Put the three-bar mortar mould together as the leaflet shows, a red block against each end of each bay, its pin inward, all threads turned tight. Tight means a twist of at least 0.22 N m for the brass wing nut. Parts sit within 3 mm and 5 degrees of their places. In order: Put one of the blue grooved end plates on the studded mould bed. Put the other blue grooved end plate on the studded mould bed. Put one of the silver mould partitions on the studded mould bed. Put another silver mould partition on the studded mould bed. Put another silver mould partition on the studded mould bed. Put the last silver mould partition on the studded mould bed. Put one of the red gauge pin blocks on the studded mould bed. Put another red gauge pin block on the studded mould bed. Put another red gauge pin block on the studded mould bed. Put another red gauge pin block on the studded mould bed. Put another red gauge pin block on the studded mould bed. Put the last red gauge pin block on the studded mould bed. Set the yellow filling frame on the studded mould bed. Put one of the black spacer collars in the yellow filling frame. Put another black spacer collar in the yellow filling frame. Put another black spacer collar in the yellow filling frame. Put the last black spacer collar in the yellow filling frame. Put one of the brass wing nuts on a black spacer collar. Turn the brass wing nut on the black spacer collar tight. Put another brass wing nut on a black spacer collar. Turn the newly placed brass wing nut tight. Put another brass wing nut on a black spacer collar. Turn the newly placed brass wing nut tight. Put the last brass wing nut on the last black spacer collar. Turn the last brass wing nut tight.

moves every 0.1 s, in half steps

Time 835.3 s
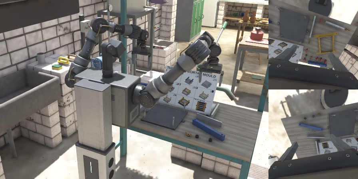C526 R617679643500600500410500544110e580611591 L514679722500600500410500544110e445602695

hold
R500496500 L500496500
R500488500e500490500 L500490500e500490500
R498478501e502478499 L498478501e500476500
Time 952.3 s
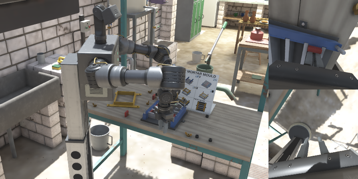C526 R540717572500600500549500413032e541616520 L567759673500600500454500411007e548658722

L500524500
L500514500
hold
hold
hold
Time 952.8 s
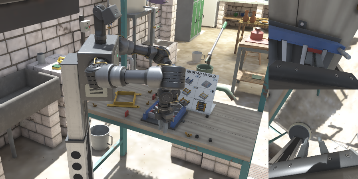C526 R540717572500600500549500413032e541616520 L567762673500600500454500411007e548661721

L500500500500500500510
L500500500500500500507
hold
hold
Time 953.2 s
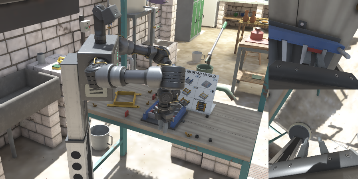C526 R540717572500600500549500413032e541616520 L567761673500600500454500411014e548660721

L500490500
L498468501
L497440505
L496416514e507440525
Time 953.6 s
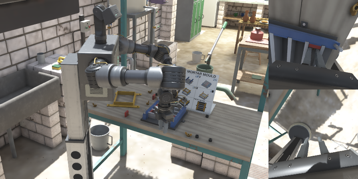C526 R540717572500600500549500413032e541616520 L567753674500600499454500411014e548657723

L489414534502500499500
L480428564501500498500
L470448585499498496500
L463464598499498496500
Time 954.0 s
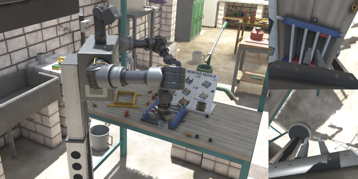C526 R540717572500600500549500413032e541616520 L563740684502600500454501411014e545645737

L458476601499498496500
L455482600500500494500
L454486596500500494500
L455490598501498496500
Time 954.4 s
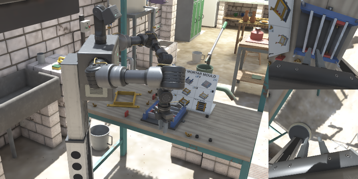C526 R540717572500600500549500413032e541616520 L553735708507600499455503411014e530642757

L458496601499498496500
L462502604499500496500e401486575
L469506606500500494500
L478510606500498494500
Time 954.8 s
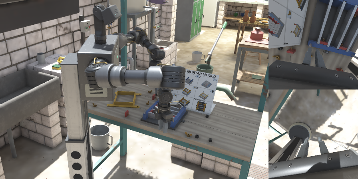C526 R540717572500600500549500413032e541616520 L545736730511599499456504411014e509640773

L486518606500498494500
L498526604498498494500
L506536598499500496500
L516546589501500496500
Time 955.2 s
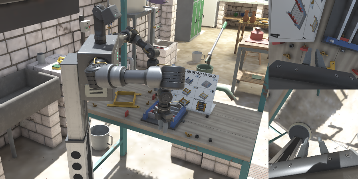C526 R540717572500600500549500413032e541616520 L545742751514599498456505410014e493640780

L517552568501500496500
L512552542
L507538519
L503518503
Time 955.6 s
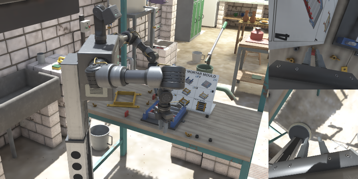C526 R540717572500600500549500413032e541616520 L547751759515599499457505410014e493643780

L500504500
hold
hold
L501514498500500500504
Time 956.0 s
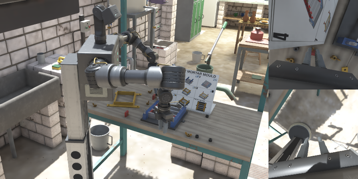C526 R540717572500600500549500413032e541616520 L547752759516599499457506410014e493643780

L503530497e517506493
L502542499
L502542499
L498538501
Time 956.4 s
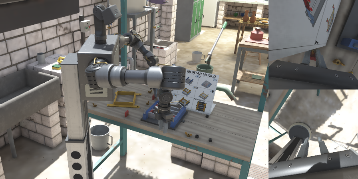C526 R540717572500600500549500413032e541616520 L548760759515599499457506410018e497646778

L499528498
L498518501
L494510502
hold
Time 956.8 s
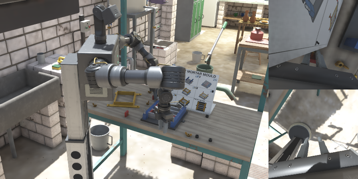C526 R540717572500600500549500413032e541616520 L547764759516599499457506410018e499648777

hold
hold
L500500500499500498482
hold
hold
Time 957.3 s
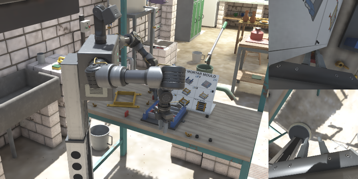C526 R540717572500600500549500413032e541616520 L547764759516599498457506410008e498648777

hold
hold
hold
L500492500
L500476500
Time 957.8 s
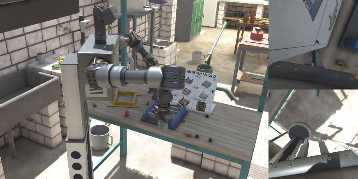C526 R540717572500600500549500413032e541616520 L547763759516599498457506410007e498648777

L500456500
L500438500
L502422493501492502500
L505412482501478502500
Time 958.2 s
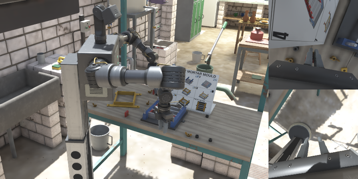C526 R540717572500600500549500413032e541616520 L548749759516599499460506408007e493643780

L512418468501460502500
L518442453500444500500
L522464444500434500500e551494482
L521480442501430502500
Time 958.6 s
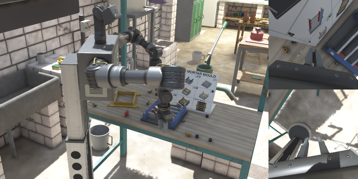C526 R540717572500600500549500413032e541616520 L550739751516599505494506400007e497640779

L521486442501430502500
L519492443500430500500
L517494443500430500500
L517496443500430500500
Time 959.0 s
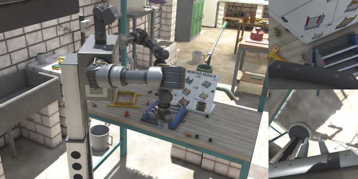C526 R540717572500600500549500413032e541616520 L555736737511599512549506413007e512641772

L519500441500430500500e575504448
L519502441501430502500e576492444
L519502443501430502500e576480437
L519504443500430500500e568484438
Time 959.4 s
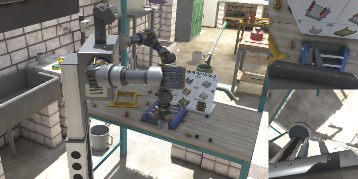C526 R540717572500600500549500413032e541616520 L559737727504599516581506442007e527640760

L517506441500430500500e561486437
L517508441498430501500e554492439
L517508441500430500500e545504444
L519510441500430500500e539508446
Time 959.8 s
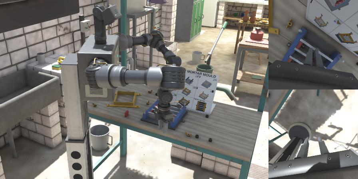C526 R540717572500600500549500413032e541616520 L563739713495599515600506495007e539639747

L518510439500430500500e535506447
L519512441499430498500e533510447
L518514439499430498500
L518514439499430498500
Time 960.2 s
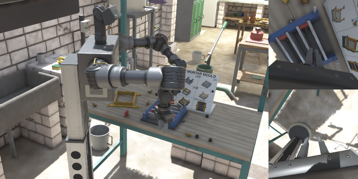C526 R540717572500600500549500413032e541616520 L567742700489599511590506544007e546642736

L518516439498430501500
L519518441498432501500e519514455
L520520445500436500500e517510456
L517524450499442498500e513522463
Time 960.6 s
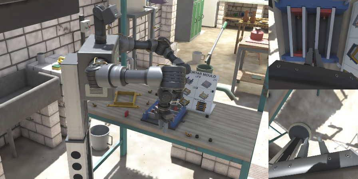C526 R540717572500600500549500413032e541616520 L571746688485599504559506581007e550646727

L511522464500460500500e506524476
L506508484500482500500
hold
hold
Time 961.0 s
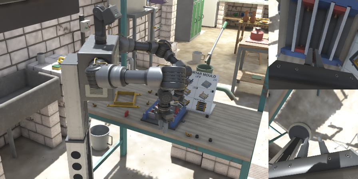C526 R540717572500600500549500413032e541616520 L572749685484599502548506588007e550649723

hold
hold
hold
L498504501
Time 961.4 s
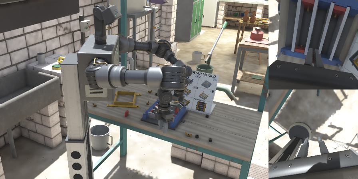C526 R540717572500600500549500413032e541616520 L572749685484599502548506588007e550649723

L496508501
L496512501
L500512500
L500512500
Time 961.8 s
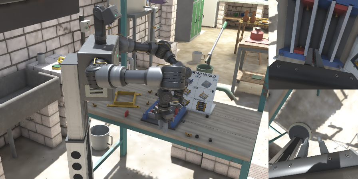C526 R540717572500600500549500413032e541616520 L572751685484599502548506588007e550650723

L500512500
hold
L498502501499500498500
hold
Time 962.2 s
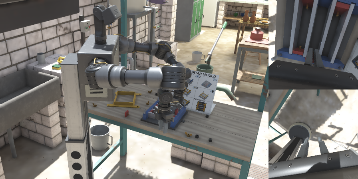C526 R540717572500600500549500413032e541616520 L572753685485599502548506588007e550652723

hold
hold
L502512499
L501528498
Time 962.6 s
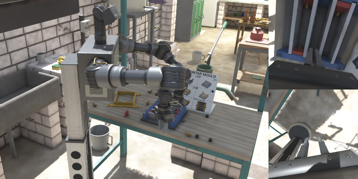C526 R540717572500600500549500413032e541616520 L572754685485599502548506588007e550652723

L499536498
L500532500
L502522499
L500512500
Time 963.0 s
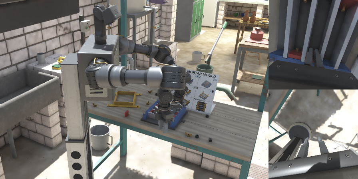C526 R540717572500600500549500413032e541616520 L572761685485599502548506588007e550657720

L500504500
hold
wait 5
L500500500500500500510
L500500500500500500507
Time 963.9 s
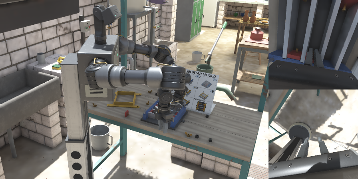C526 R540717572500600500549500413032e541616520 L572761685485599502548506588007e550657720

hold
hold
L501486504
L499464504
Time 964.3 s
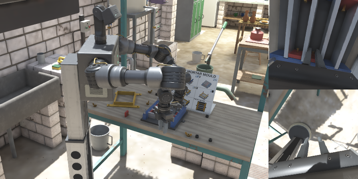C526 R540717572500600500549500413032e541616520 L572759685485599502548506588014e550657720

L495438504
L489416505500502500500e504442528
L469418515501514502500
L435444535502530501500
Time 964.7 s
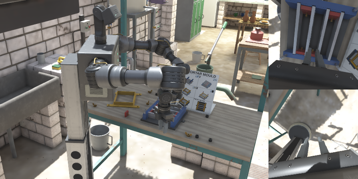C526 R540717572500600500549500413032e541616520 L569745686485599503551505586014e549646727

L410472550502542501500
L403484562501550502500
L406490566501554504500
L407494569503558503500e465484560
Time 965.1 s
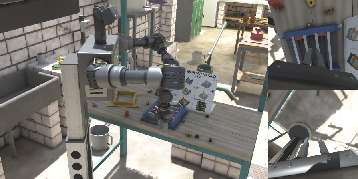C526 R540717572500600500549500413032e541616520 L548740700487599510580505559014e543643741

L412494572502560501500
L418496577504562501500
L426498585504568499500
L436500590502572499500
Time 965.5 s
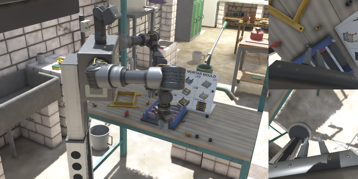C526 R540717572500600500549500413032e541616520 L533740714493598516597503522014e533641754

L448502596502574499500
L463502598504574499500
L479504597504574499500
L495504595503574497500
